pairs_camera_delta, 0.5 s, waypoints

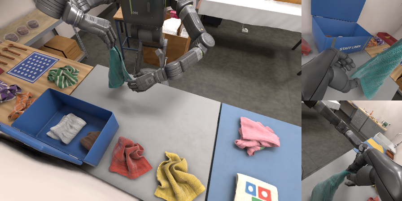R -175 -249 606, 18 43 89, 98 -11 -15, 0, tips 13 41 125, 21 52 126, 4 52 126, -13 48 121, -28 49 110. L -94 -112 729, -65 -17 74, 64 -64 41, 28, tips 15 -26 124, 21 -68 125, 4 -68 125, -12 -69 122, -28 -71 109. Base. Camera 1514, 0 -54 -84

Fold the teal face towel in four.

R: thumb thumb_x=+4 thumb_y=+19 thumb_z=-7 index index_x=-1 index_y=-14 index_z=-6 middle middle_x=+1 middle_y=-6 middle_z=-3 ring ring_x=+0 ring_y=+0 ring_z=+0 little little_x=+0 little_y=+0 little_z=+0 | L: position x=-17 y=-5 z=+20 rotation rx=+0.0 ry=-0.1 rz=+0.0 grip=+1 thumb thumb_x=+0 thumb_y=+1 thumb_z=+0 index index_x=+0 index_y=+0 index_z=+0 middle middle_x=+0 middle_y=+0 middle_z=+0 ring ring_x=+0 ring_y=+0 ring_z=+0 little little_x=+0 little_y=-1 little_z=+0 | base forward=+0 left=+0 turn_left=+0.0
